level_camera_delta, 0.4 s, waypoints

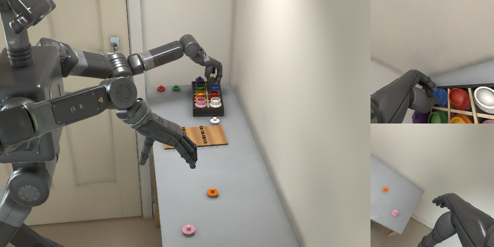R -49 691 937, 0 100 0, 100 0 7, 96, tips 15 -12 123, 21 106 124, 4 106 125, -13 107 122, -28 104 102. L 113 948 1835, 2 100 4, -86 4 -51, 4, tips 15 -38 123, 24 -58 126, 5 -56 125, -10 -43 56, -22 -42 51. Base. Camera 1030, 0 53 85, 100 1 0

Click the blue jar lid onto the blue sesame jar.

R503500503500500500500 L500494501500500502505t500503500i500497500m500497500r500500500l500500500 B500500500
